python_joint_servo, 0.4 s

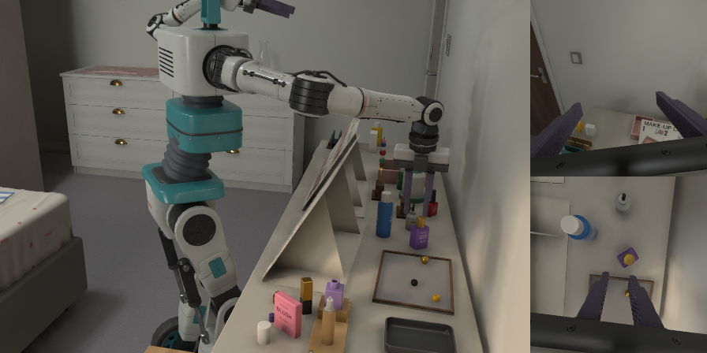R joints 76 81 -86 81 -87 77 -48, 428 -548 121, 5 6 -100, 74 -67 0, 34. L joints 24 98 23 133 93 -53 -136, 444 255 570, 89 -35 -29, -32 -94 14, 128. Torso joints 382. Base. Camera -429 -1552 640, 38 87 -33, 92 -40 1
right.servo_j([1.331, 1.407, -1.504, 1.411, -1.524, 1.343, -0.845])
right.gripper.move(0.034)
left.servo_j([0.421, 1.706, 0.407, 2.324, 1.617, -0.933, -2.365])
left.gripper.move(0.128)
torso.move(0.382)
base.move(0.000, 0.000, 0.000)

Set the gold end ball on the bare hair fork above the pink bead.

right.servo_j([1.266, 1.330, -1.607, 1.147, -1.495, 1.237, -1.086])
right.gripper.move(0.038)
left.servo_j([0.421, 1.707, 0.408, 2.323, 1.619, -0.933, -2.366])
